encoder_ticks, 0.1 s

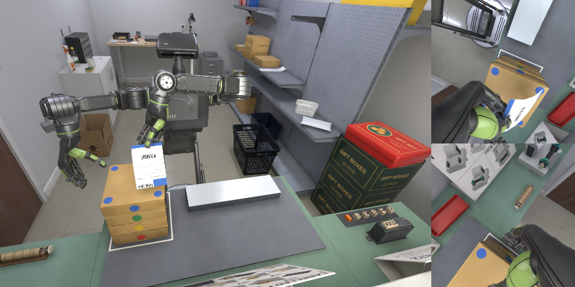R joints 102 65 -79 94 -88 96 -61, 508 -335 1116, 22 65 -73, 17 -76 -63, 80, tips 15 -1 125, 21 94 125, 4 94 125, -13 95 121, -27 96 107. L joints 117 1 -86 80 -74 78 55, 462 -155 1180, 68 -50 -53, 55 -13 83, 0, tips 15 -40 124, 21 -54 126, 4 -53 125, -13 -49 121, -28 -50 109. Torso joints 417. Base. Camera 1087 -100 1612, -79 23 -57, 24 97 6
3210,2789,1153,3113,1045,3141,1356,80,15,-1,125,21,94,125,4,94,125,-13,95,121,-27,96,107,3382,2056,1072,2961,1209,2934,2676,0,15,-40,124,21,-54,126,4,-53,125,-13,-49,121,-28,-50,109,417,0,0,2048

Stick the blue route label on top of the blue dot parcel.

3210,2789,1153,3113,1045,3141,1356,79,15,-1,125,21,94,125,4,94,125,-13,95,121,-27,96,107,3382,1964,1059,2873,1182,2914,2675,0,15,-42,123,21,-53,126,4,-53,125,-13,-49,121,-27,-50,109,417,0,0,2048
